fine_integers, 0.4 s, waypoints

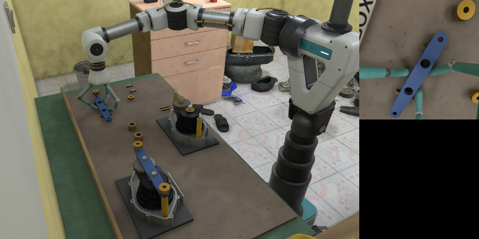R 630 -511 846, 0 0 -100, -100 7 0, 47, tips 0 -30 167, 26 15 167, -26 15 168. Base. Camera 912 560 1563, -42 -70 -57, -86 51 1
62958,-51150,84620,-21375,22984,-15,4656,0,-2984,16714,2561,1478,16744,-2570,1476,16752,0,0,0

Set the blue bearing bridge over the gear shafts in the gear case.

62954,-51153,84624,-21376,22988,-10,3379,0,-2381,16669,2016,1154,16690,-2027,1208,16701,-8,-7,1
